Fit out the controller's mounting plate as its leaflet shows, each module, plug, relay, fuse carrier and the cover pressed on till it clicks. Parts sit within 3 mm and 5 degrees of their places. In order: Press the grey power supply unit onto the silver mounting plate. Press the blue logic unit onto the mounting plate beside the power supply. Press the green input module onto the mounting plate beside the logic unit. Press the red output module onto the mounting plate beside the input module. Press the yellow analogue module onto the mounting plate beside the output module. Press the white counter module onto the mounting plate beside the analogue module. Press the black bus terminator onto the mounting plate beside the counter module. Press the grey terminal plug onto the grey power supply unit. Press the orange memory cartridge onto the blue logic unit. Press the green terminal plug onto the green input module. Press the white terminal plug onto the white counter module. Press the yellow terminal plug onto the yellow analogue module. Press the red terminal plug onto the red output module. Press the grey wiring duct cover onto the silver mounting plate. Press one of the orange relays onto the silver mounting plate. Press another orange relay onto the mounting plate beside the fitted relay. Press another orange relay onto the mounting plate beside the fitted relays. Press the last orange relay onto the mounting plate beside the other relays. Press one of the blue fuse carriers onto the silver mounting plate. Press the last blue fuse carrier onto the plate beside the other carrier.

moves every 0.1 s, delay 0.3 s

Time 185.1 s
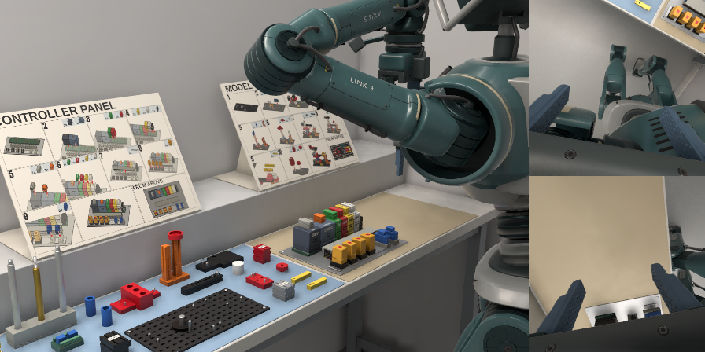C517 R602628668500600500570500429080e676562666 L561565533500600499553500585110e506530487

done
